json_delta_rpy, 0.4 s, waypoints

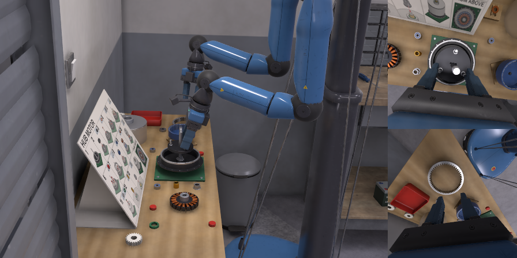R 391 -267 122, 10 18 -98, -87 50 0, 40. L 414 99 112, 31 0 -95, -1 -100 0, 65. Base. Camera 434 1633 838, -3 -91 -41, -100 2 3

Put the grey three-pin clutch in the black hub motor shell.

{"right": {"position": {"x": -0.2, "y": -0.1, "z": 0.0}}, "left": {"position": {"x": -0.7, "y": 0.5, "z": -33.8}, "rotation": {"roll": 0.1, "pitch": -0.2, "yaw": 0.0}, "grip": 0.58}, "base": {"forward": -0.1, "left": 0.0, "turn_left": 0.0}}
